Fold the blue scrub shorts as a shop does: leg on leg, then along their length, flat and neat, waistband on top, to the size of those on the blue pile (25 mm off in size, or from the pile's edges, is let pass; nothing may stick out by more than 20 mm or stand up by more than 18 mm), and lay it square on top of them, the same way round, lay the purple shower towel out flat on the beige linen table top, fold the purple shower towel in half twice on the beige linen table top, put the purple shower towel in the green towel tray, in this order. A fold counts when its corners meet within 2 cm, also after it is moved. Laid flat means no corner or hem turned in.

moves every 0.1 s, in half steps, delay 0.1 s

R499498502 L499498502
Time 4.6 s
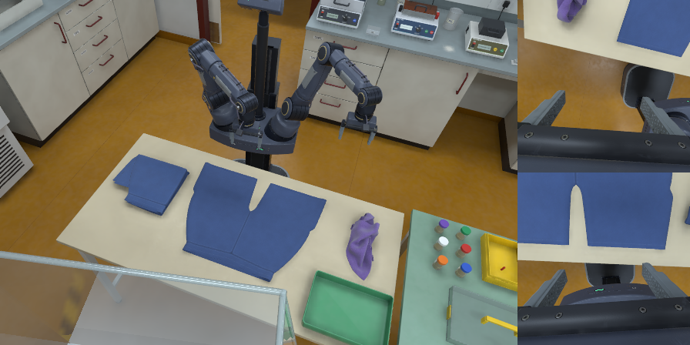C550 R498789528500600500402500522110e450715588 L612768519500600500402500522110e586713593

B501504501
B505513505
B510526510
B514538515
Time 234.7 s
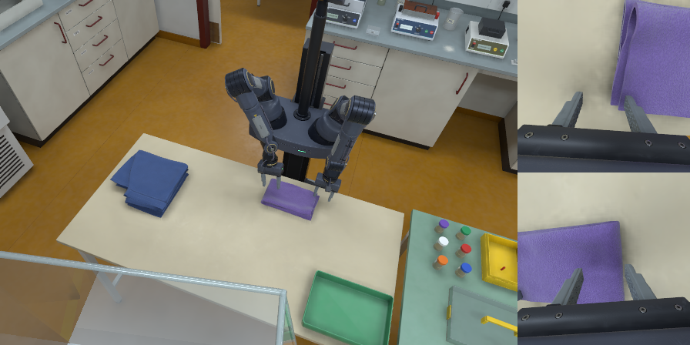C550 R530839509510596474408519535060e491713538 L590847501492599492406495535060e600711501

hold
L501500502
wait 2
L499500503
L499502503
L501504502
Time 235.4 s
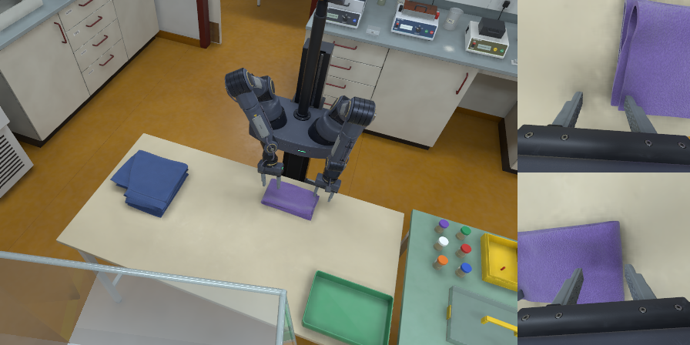C550 R530839509510596474408519535060e491713538 L590848501492599492406495535060e600712501

L500504500
L500504500
hold
L503502501
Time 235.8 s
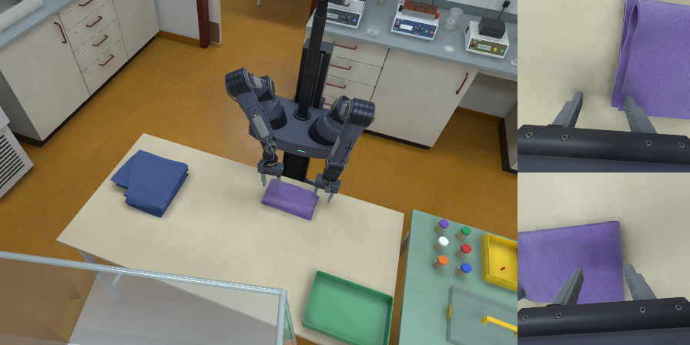C550 R530839509510596474408519535060e491713538 L590849501492599492406495535060e600713500

hold
L503502501
L503504501
hold
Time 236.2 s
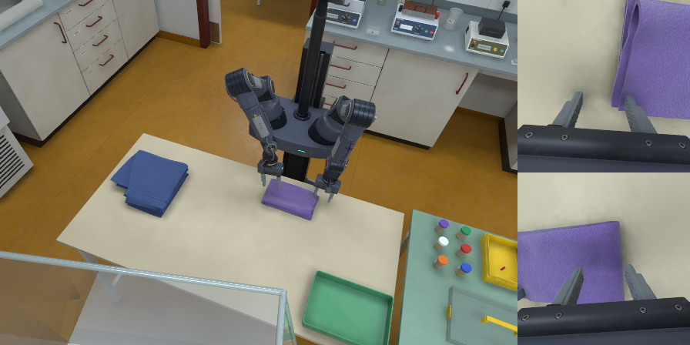C550 R530839509510596474408519535060e491713538 L590849501492599492406495535061e601713499

hold
L503502501
hold
hold
L503496501
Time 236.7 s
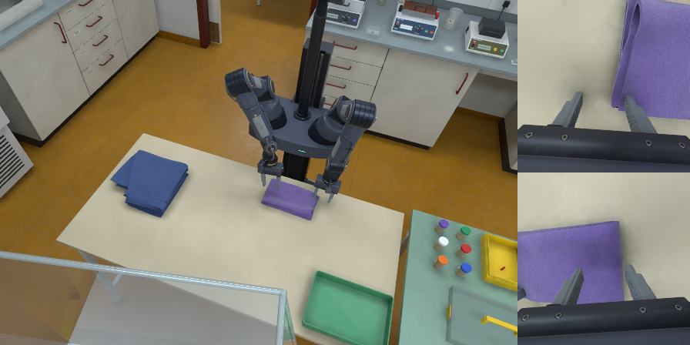C550 R530839509510596474408519535060e491713538 L590849501491599493406495535061e601713499

L502492499
L503484497
L502476495
L499472492
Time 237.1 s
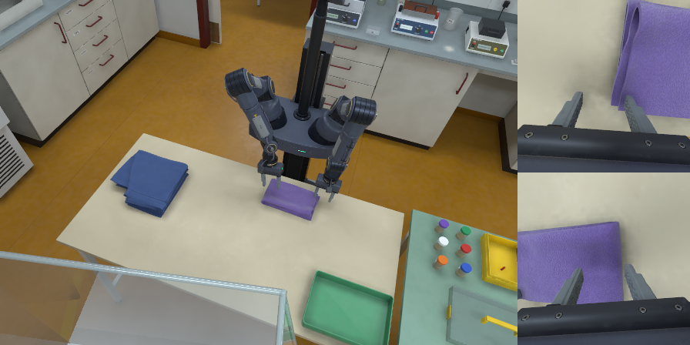C550 R530839509510596474408519535060e491713538 L591847500492599492406495535060e601711501

L495474485498500501500
L490478472
L484482459
L481488452
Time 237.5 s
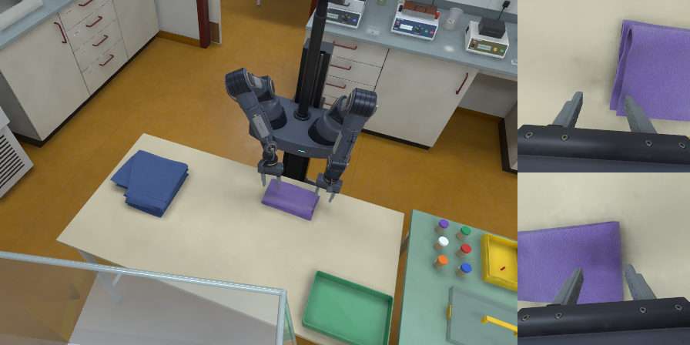C550 R530839509510596474408519535060e491713538 L589842495491599492406495535060e601706506

L482492449
L480496445
L480500445
L479502448
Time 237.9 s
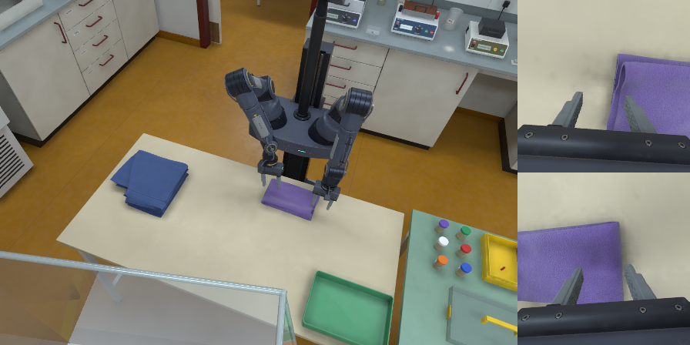C550 R530839509510596474408519535060e491713538 L585840483492599492406495535060e598706507

L482504455
L488510468
L494516481
L496522491
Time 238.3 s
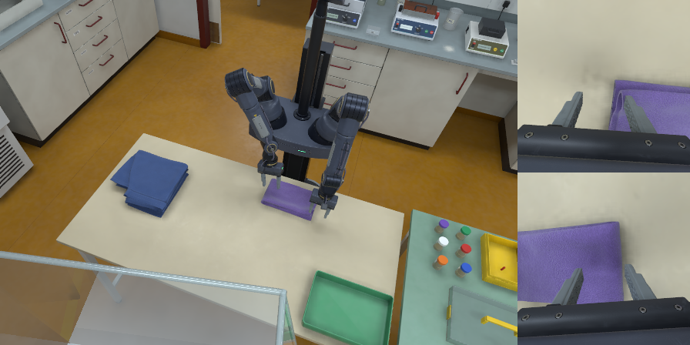C550 R530839509510596474408519535060e491713538 L581842474492599492406495535060e595709504

L498526495
L499520498
L500512500
hold
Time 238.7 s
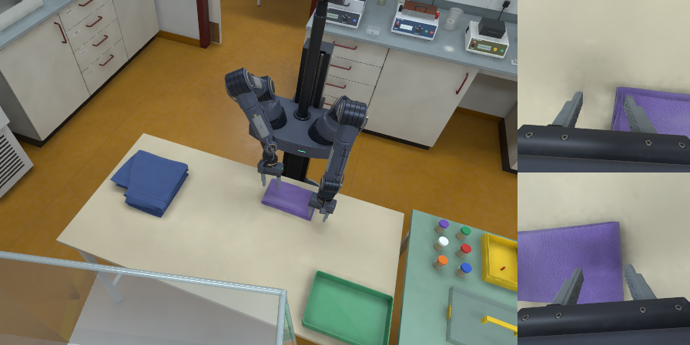C550 R530839509510596474408519535060e490713538 L581847473492599492406495535060e594714500

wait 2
L501500502
L501502502
L498504501
L498504501
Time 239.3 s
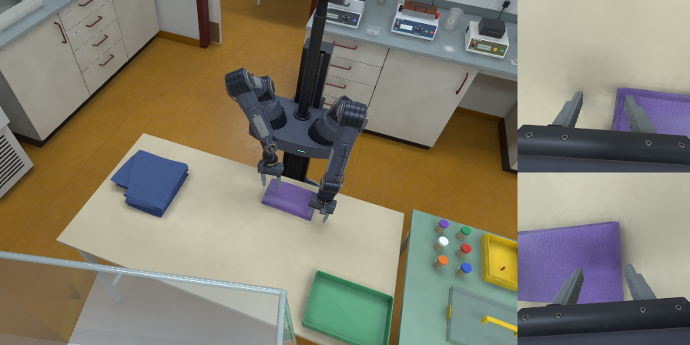C550 R530839509510596474408519535060e490713538 L581848473491599492406495535060e594715499

L501504502
L501504502
hold
L499502503
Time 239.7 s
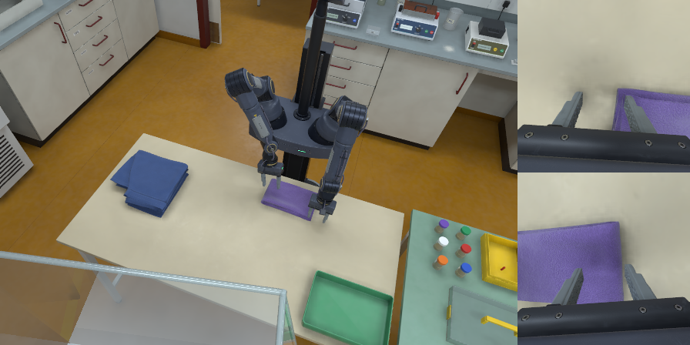C550 R530839509510596474408519535060e490713538 L581849473491599492406495535060e594716499

L499504503
hold
hold
hold
L500504500499500498500
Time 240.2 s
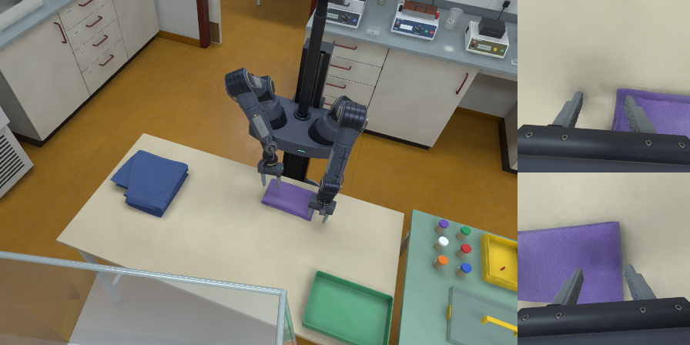C550 R530839509510596474408519534060e491713538 L581849473491599492406494535060e594716498

hold
hold
L501494502
L500488504
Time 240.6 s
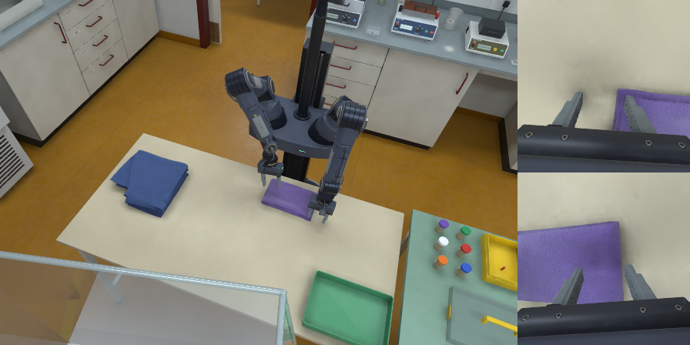C550 R530839509510596474408519535060e491713538 L581849472491599492406495535060e594716498

L499476507
L498466510
L498464514499500503500
L496470521498500505500
